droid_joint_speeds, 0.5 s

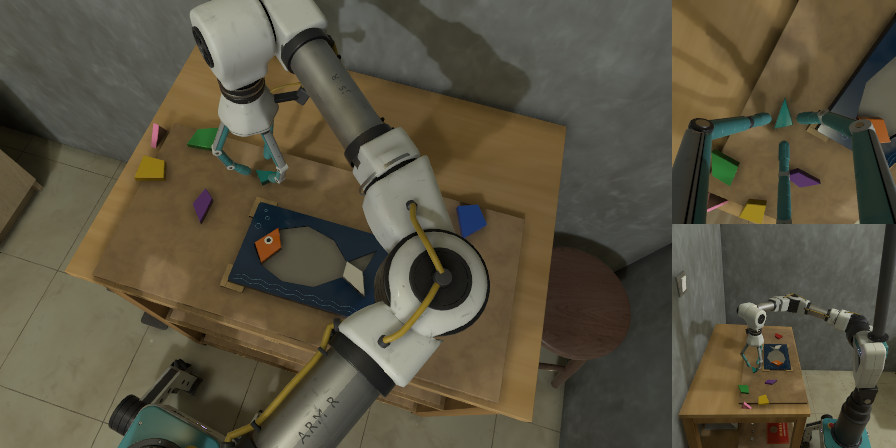R joints 107 23 -85 81 -86 97 48, 608 -12 55, 0 0 -100, -99 -16 0, 39, tips 0 -26 199, 22 13 200, -22 13 199. Torso joints 198. Base. Camera 292 -288 734, 37 15 -92, 44 -90 3

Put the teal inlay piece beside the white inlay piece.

[-0.05, 0.01, -0.02, 0.02, -0.04, -0.05, 0.01, 0.87, 0.000, 0.010, -0.002, -0.014, -0.007, -0.003, 0.013, -0.008, -0.003, 0.000, 0.000, 0.000, 0.000]
